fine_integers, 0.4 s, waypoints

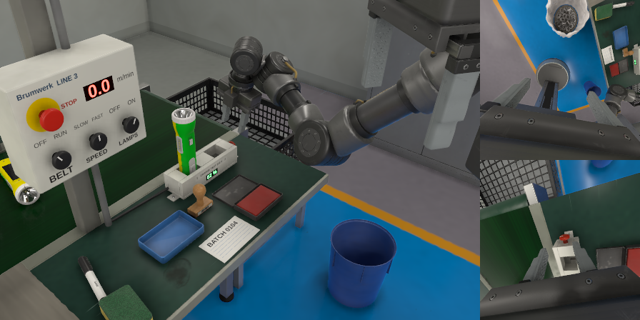R 402 -701 110, 12 -17 -98, -58 79 -21, 48. L 386 -26 528, 0 0 -100, 0 -100 0, 110. Camera 626 302 731, -19 -79 -59, -97 23 0
40207,-70136,11008,-9564,29069,-3112,4832,38611,-2591,52810,-31404,-10,17,11000

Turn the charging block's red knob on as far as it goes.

done
